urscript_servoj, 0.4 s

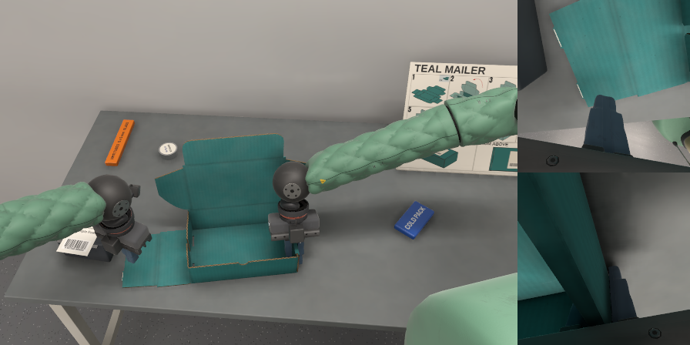R joints 89 25 -115 105 -78 68 -102, 613 5 21, -34 3 -94, -9 -100 0, 13. L joints 102 63 -124 116 83 -66 16, 662 372 81, 1 0 -100, -60 -80 -1, 0. Torso joints 694. Base. Camera 69 196 933, 67 -13 -73, -21 -98 -1
servoj([1.5453, 0.4450, -2.0105, 1.8303, -1.3532, 1.1865, -1.7724]) # right
rq_move(224) # right
servoj([1.7794, 1.0931, -2.1715, 2.0195, 1.4566, -1.1465, 0.2781]) # left
rq_move(255) # left
set_torso([0.694])
set_base([0.000, 0.000, 0.0000])

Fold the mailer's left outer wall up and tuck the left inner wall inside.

servoj([1.5339, 0.4442, -2.0097, 1.8203, -1.3357, 1.1920, -1.7883]) # right
servoj([1.7562, 1.1549, -2.1617, 2.0152, 1.4370, -1.1501, 0.5352]) # left
set_base([0.000, 0.000, 0.0002])
